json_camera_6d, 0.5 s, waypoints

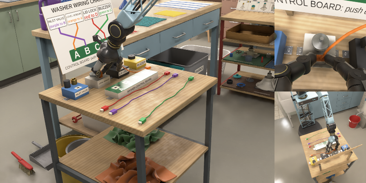R -165 -90 1551, -37 59 72, 60 -43 67, 13, tips 0 -19 176, 30 100 174, 0 17 179, -30 95 176. Base. Camera 619, -5 -91 -41
{"arm": {"position": [-0.165, -0.090, 1.551], "rotation": [-0.707, -0.678, 0.201, 0.605, -0.432, 0.669], "gripper": 0.013, "thumb": [0.000, -0.019, 0.176], "index": [0.030, 0.100, 0.174], "middle": [0.000, 0.017, 0.179], "ring": [-0.030, 0.095, 0.176]}, "base": [0.000, 0.000, 0.000]}

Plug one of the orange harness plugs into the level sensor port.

{"arm": {"position": [-0.165, -0.088, 1.551], "rotation": [-0.706, -0.678, 0.202, 0.605, -0.431, 0.670], "gripper": 0.026, "thumb": [0.000, -0.027, 0.176], "index": [0.030, 0.109, 0.169], "middle": [0.000, 0.025, 0.178], "ring": [-0.030, 0.105, 0.171]}, "base": [0.000, 0.000, 0.000]}
